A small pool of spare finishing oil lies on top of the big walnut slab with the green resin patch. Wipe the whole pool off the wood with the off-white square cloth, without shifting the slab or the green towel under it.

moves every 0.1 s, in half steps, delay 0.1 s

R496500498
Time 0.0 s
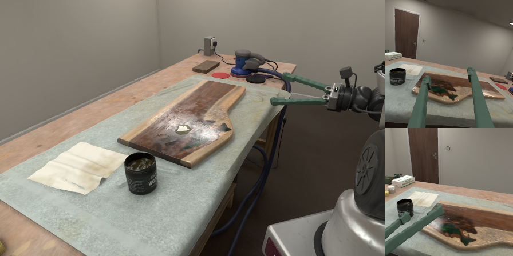C531 R565571426418507556549458577096e598483370

R487502500498500499500
R470504497496502495500
R446510495492502493500
R424514493489504492500
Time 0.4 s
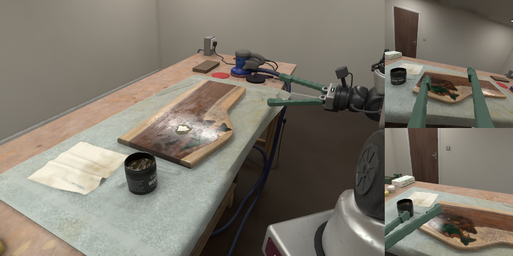C531 R561572426418510557549459577096e596482370

R407518490487504491500
R398520490485504490500
R396522491484506487500
R394522490483506486500
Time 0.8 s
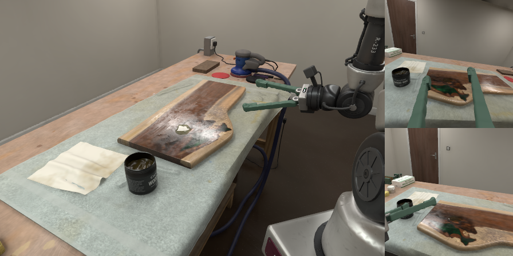C531 R539577424422523558548464580096e580477368

R395522488483504486500e453482481
R395520488483504489500
R398520490483506489500
R394522490484506487500
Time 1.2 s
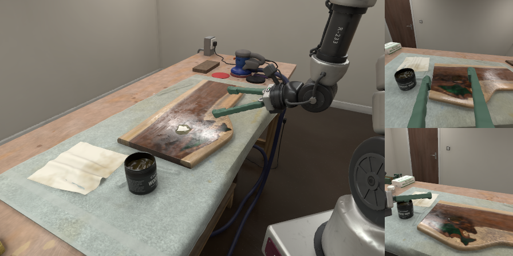C531 R520581421426536556548470582096e569473364

R393522487484506487500
R393520487483506486500
R397520489482504488500e467494482
R397522489483504489500e468498487
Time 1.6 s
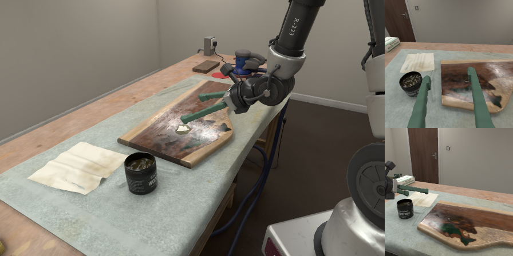C531 R495587418433552553548476585096e550471358

R398522490484506487500e467502489
R396522486484506487500e457502483
R394520485484504487500e443504476
R396522486484504487500e438508471
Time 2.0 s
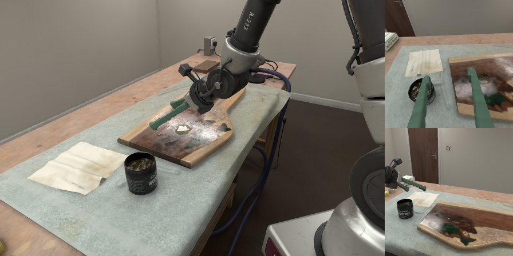C531 R473592416440564548549482585096e535473353

R398522487483506489500e442512473
R398522486483506489500e449516481
R400520487484506487500e456518492
R404520488484504487500e468522508
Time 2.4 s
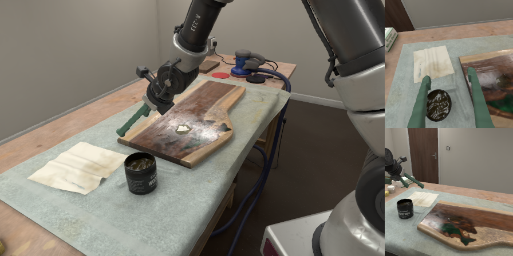C531 R450597413448575541551488585096e519478347

R406518489483504489500
R413516491483506489500e486538547
R425518495482506490500e482554563
R442524502481506492500e467576569
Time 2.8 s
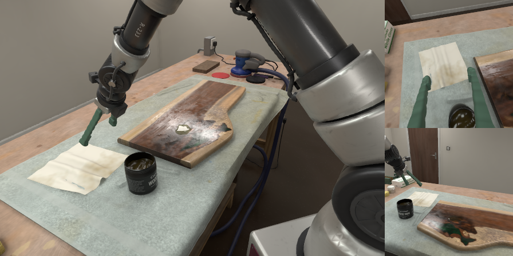C531 R427603409458584534552491585096e515484353

R458532511481506492500e455596569
R451552507482504490500
R452558504485502490500
R468546501489502492500
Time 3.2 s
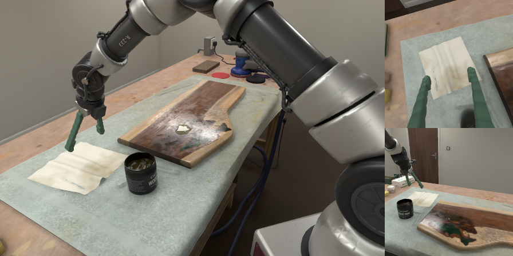C531 R417612412466591524555498583096e510500368

R487526500e473552515
Re483530507
hold
hold
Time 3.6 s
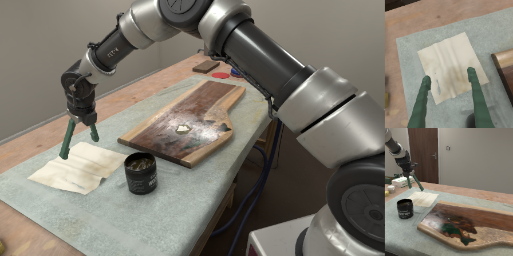C531 R414617412469593522556500583096e508508373

R497502496
hold
hold
hold
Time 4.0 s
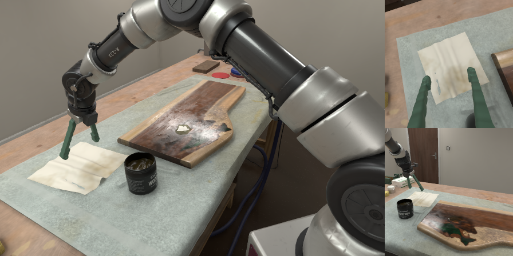C531 R413617411469593521556499583096e508508373

hold
R498500499
hold
hold
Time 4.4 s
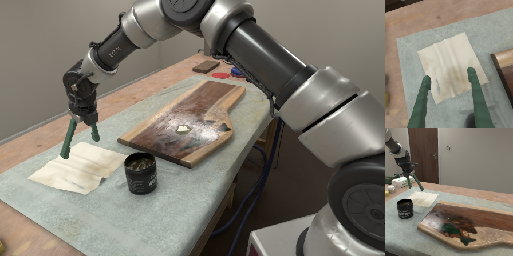C531 R413617411469593521556500583096e508508373

R500514504
R492532510
R486556517
R480570523
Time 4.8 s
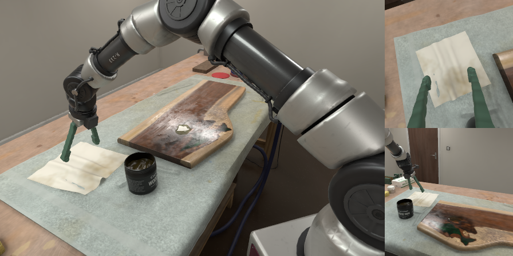C531 R411624413469593521556500583096e505514374

R480574523
R481566522
R490552515
R496536507
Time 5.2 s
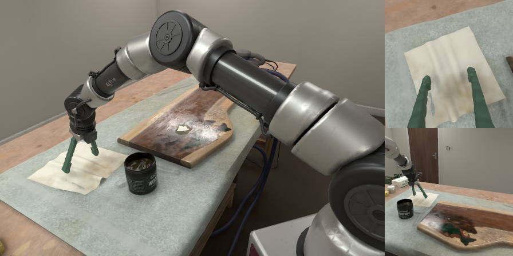C531 R407639418469593521556500583096e500529377

R501524503
R502520501
R504510502
hold
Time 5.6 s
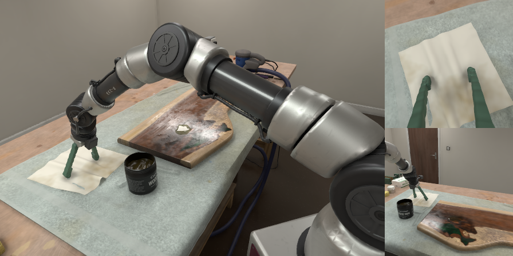C531 R406642418469592522556500583096e499532377

R504510500
hold
R504508500500500500490
R500504496
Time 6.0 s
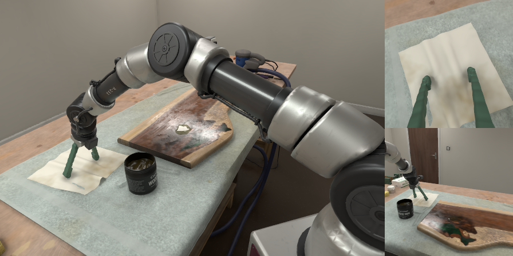C531 R406642418468592522556500583092e499532377

R499502490498500499490
R495502484498500499490
R493502480500500500490
R492502477500500500490
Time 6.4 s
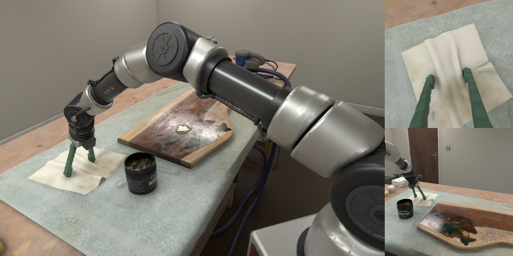C531 R405641416469592522556500583073e498531376

R490502476500500500490
R488502475498500499490
R489502474497500501490
R490500476499500502490e464528469
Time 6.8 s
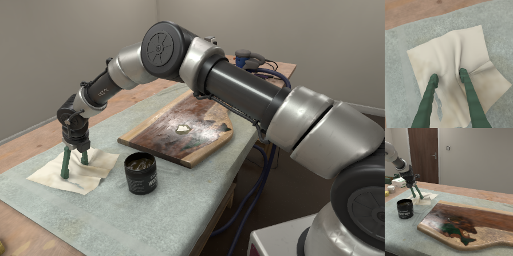C531 R402641412469593521556500583054e496531374

R488500475500500500490
R488498475500500500490
R490496476500500500490
R494496481500500500490
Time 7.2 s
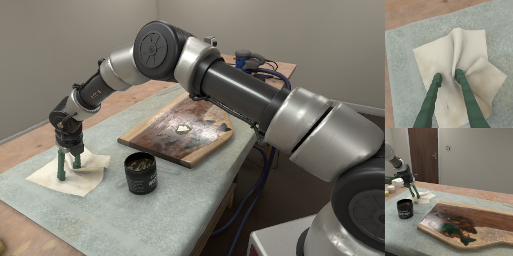C531 R399640408469592522556500583034e494530370

R496494486500500500490
R499494493500500500490
R503494499499500502490
R504492500499500502491
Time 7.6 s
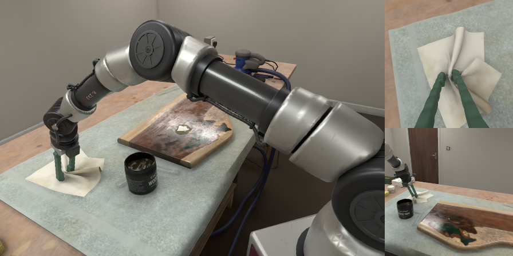C531 R398640405469592522556499583014e492529369

R504490500500500500493
R504484500
R504476502
R507464504
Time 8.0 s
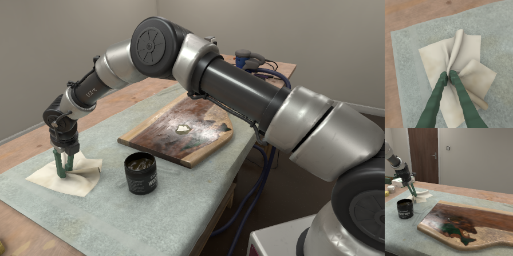C531 R398637405469592522556500583004e493528369

R507456504
R505456503
R505466503
R506482501
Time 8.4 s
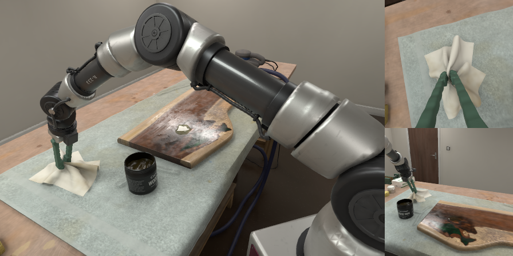C531 R399628406469592522556500583004e496522369

R504492500
hold
hold
hold
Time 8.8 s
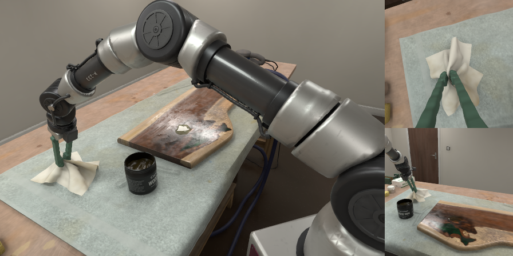C531 R399628406469592522556500583004e496522369

hold
R506496501
R508496502
hold
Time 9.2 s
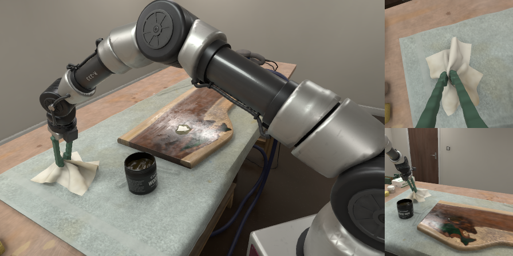C531 R399627407469592522556500583004e496522369

hold
hold
R506480501
R511458506
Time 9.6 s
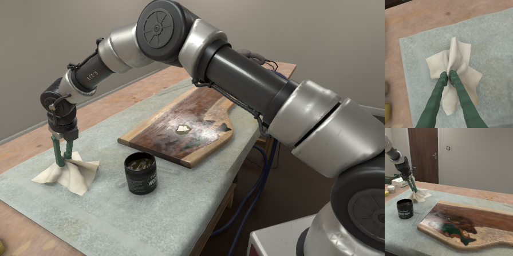C531 R399627407469593522556500583004e496521369

R515432510
R521414516
R530406528e514486508
R541408541
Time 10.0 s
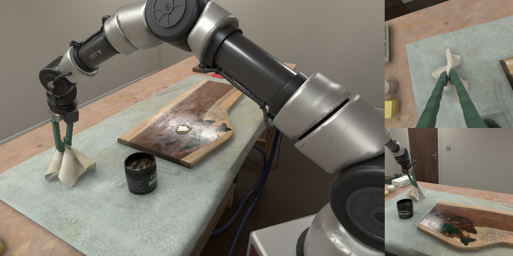C531 R403609410469592522556499583004e504511371

R556424556498506499500
R567442566498512499500
R573466572498514499500
R578482579498516499500
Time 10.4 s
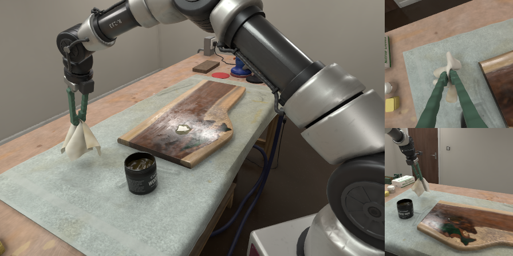C531 R414597422470593523561500579004e512506374

R579492580498516499500
R581496576498514499495
R586498572500514500500
R591500570501516498500
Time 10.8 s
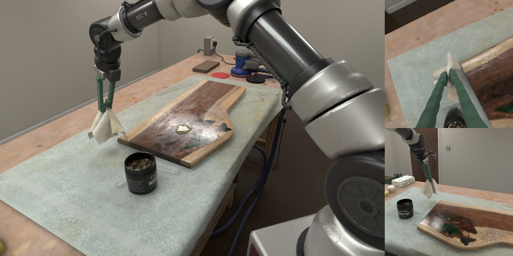C531 R433595441474593526571500571003e525504382

R594500565499518497500e522516521
R595500559498520499500
R599502556498520499500
R599500552498520499500
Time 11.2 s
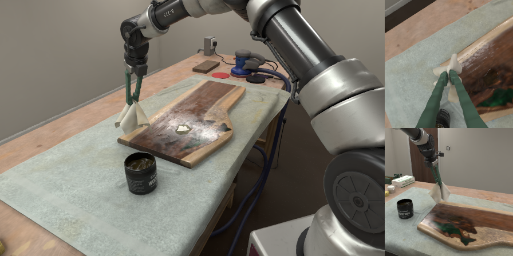C531 R451596453478593528579500561002e534503386

R599508547498522499500
R599518545498522499500
R594538540499520497500
R583558536499516497500
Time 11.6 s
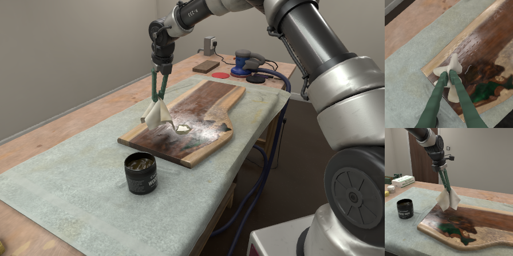C531 R474600464484594530588500547002e545502389

R568580530500510500500
R548590524500504500500
R534594516
R522590510
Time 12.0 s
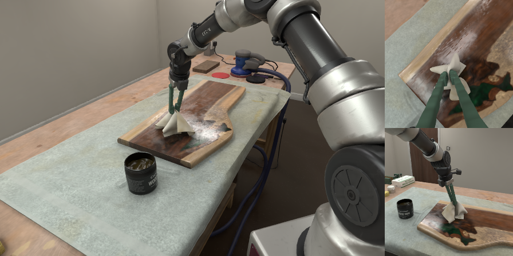C531 R485619469486594530590500543002e548510395

R511570504502500501500
R508552502
R505538503
R504530502
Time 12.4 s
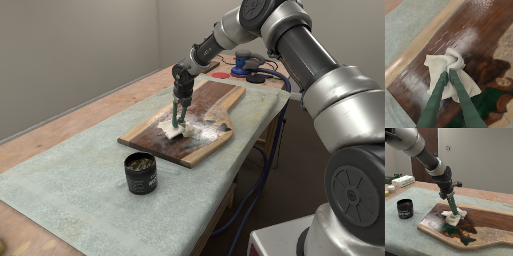C531 R487632470485594531590500543002e547517398

R504514502
hold
hold
hold
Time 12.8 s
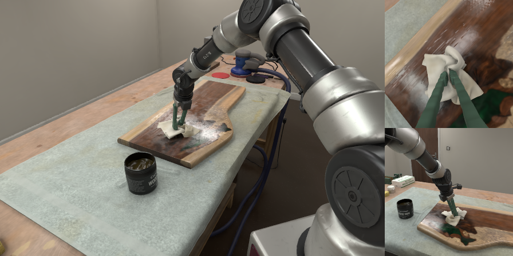C531 R487633470485594532590500543002e547517399

hold
R511506492
R521506486
R532506488
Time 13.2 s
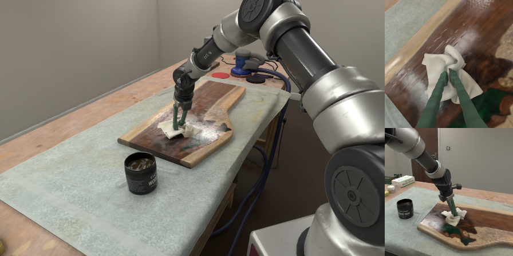C531 R487633469485594532590500543002e547517398

R542506493
R542506507
R539506521
R527506533
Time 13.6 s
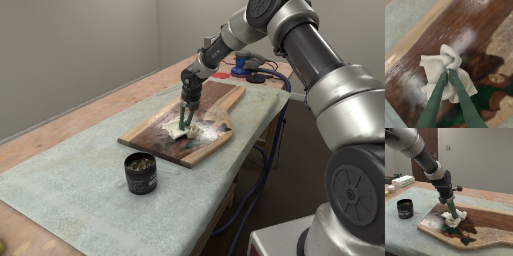C531 R495633470485594531590500543002e553515399

R515506540
R497504539
R481506535
R467504523
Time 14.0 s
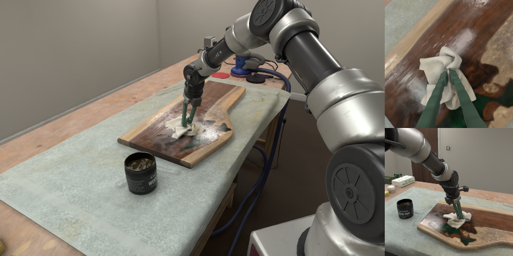C531 R495633477485594531590500543002e553522402

R457504508
R457506490
R463504473
R477504455e448478478
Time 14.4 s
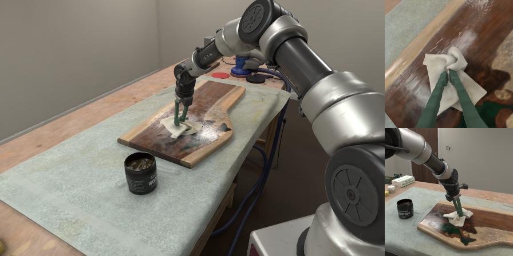C531 R486633476486594532590499543003e547523401

R493506446e456468476
R518504451e473466478
R539504458
R558504477
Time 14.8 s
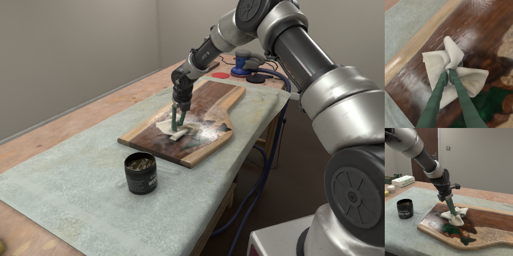C531 R488633466485593532590500543002e546514397

R565504497
R560504524
R548504545
R526504562
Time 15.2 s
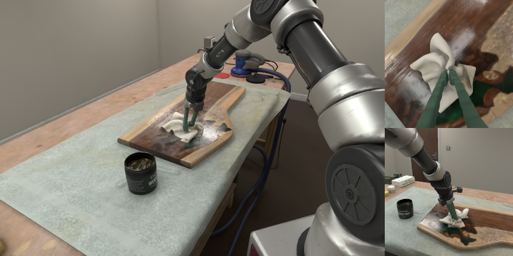C531 R499633470485594531590500543002e555514399

R501504569
R470502559
R447502544
R431504517
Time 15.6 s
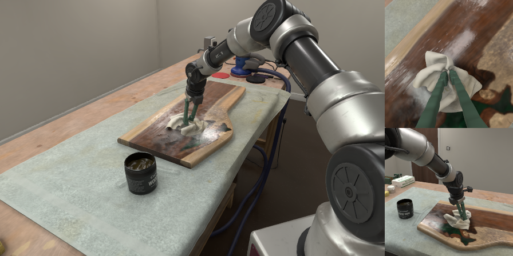C531 R494633482486594531590500543002e552526403

R424502488
R436502458
R454504434
R487504420
